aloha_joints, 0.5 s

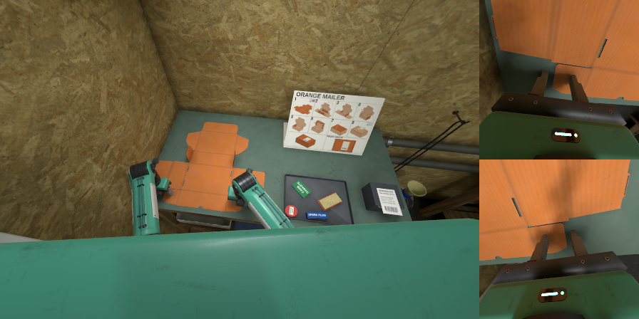R joints 2 0 -33 89 5 -88 44, 417 -19 15, 1 8 -100, -19 -98 -8, 44. L joints 5 -1 16 86 2 -92 -26, 482 330 15, -1 -9 -100, -18 -98 9, 45. Torso joints 925. Base. Head -3 58. Camera 121 -4 852, 53 -3 -84, -5 -100 0
[0.091, -0.015, 0.274, 1.498, 0.041, -1.611, -0.450, 0.41, 0.041, -0.001, -0.580, 1.553, 0.081, -1.533, 0.769, 0.40, 0.925, 0.000, 0.000, 0.000, -0.051, 1.005]

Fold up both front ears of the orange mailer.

[0.080, -0.031, 0.264, 1.512, 0.035, -1.613, -0.439, 0.41, 0.047, -0.018, -0.587, 1.537, 0.071, -1.533, 0.777, 0.41, 0.924, 0.000, 0.000, 0.000, -0.049, 1.005]
